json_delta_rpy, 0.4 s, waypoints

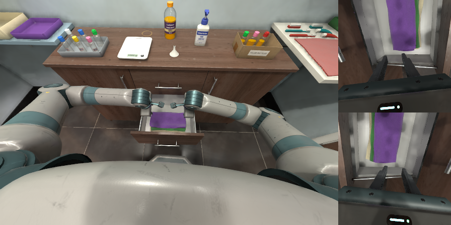R 506 -73 581, 37 2 -93, 93 4 37, 48. L 499 151 580, 37 2 -93, -93 -4 -37, 48. Base. Head 4 60. Camera 124 5 1208, 49 4 -87, 7 -100 0

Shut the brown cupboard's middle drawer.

{"right": {"position": {"x": -2.1, "y": -0.5, "z": 1.7}, "rotation": {"roll": 0.0, "pitch": -0.2, "yaw": 0.0}}, "left": {"position": {"x": -2.0, "y": 0.3, "z": 1.5}, "rotation": {"roll": 0.0, "pitch": -0.1, "yaw": 0.0}}, "base": {"forward": -76.6, "left": 9.2, "turn_left": 0.8}, "head": {"pan": 0.0, "tilt": -0.1}}
